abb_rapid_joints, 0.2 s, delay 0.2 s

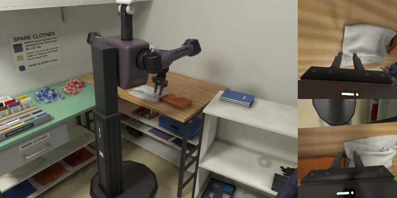R joints 100 5 -118 101 -51 7 -7, 377 75 886, -5 18 -98, -22 96 19, 35. L joints 94 89 -111 108 -64 9 -57, 387 378 888, 7 -30 -95, 24 -92 30, 35. Torso joints 752. Base. Camera -772 -1220 1661, 57 70 -43, 78 -63 2
T_ROB_R: MoveAbsJ [100.2,5.2,-117.6,101.2,-51.0,6.6,-7.4], vmax, fine, tool0;
T_ROB_R: g_MoveTo 35.3;
T_ROB_L: MoveAbsJ [93.7,88.5,-111.4,108.2,-63.6,9.5,-56.5], vmax, fine, tool0;
T_ROB_L: g_MoveTo 35.0;
Set_torso [752.2];
Set_base [0.0,0.0,0.0];

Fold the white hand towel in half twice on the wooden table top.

T_ROB_R: MoveAbsJ [104.3,5.1,-114.5,102.0,-56.6,9.7,4.2], vmax, fine, tool0;
T_ROB_R: g_MoveTo 42.3;
T_ROB_L: MoveAbsJ [97.0,87.2,-107.4,116.6,-74.1,2.2,-36.3], vmax, fine, tool0;
T_ROB_L: g_MoveTo 42.0;
Set_torso [750.8];
